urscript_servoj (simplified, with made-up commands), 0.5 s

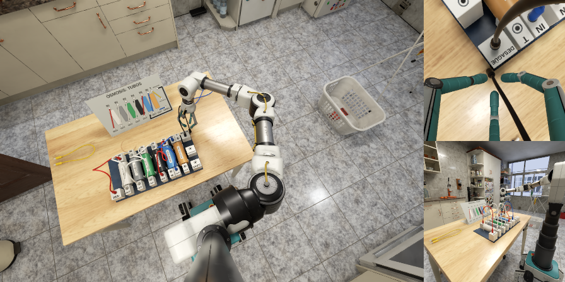R joints 73 37 -84 73 -90 82 -165, 562 -127 78, -15 17 -97, 94 34 -9, 26, tips 0 -19 200, 17 10 200, -17 10 199. Torso joints 383. Base. Camera 47 -32 1122, 32 -16 -93, -44 -90 0
servoj([1.2725, 0.6456, -1.4631, 1.2798, -1.5706, 1.4377, -2.8711])
rq_move(217)
set_thumb([0.000, -0.019, 0.200])
set_index([0.017, 0.010, 0.200])
set_middle([-0.017, 0.010, 0.199])
set_torso([0.383])
set_base([0.000, 0.000, 0.0000])

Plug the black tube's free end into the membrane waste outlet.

servoj([1.2462, 0.6362, -1.4708, 1.2728, -1.5854, 1.4070, -2.8697])
set_thumb([0.000, -0.020, 0.200])
set_middle([-0.017, 0.010, 0.200])
set_base([0.000, 0.000, -0.0001])
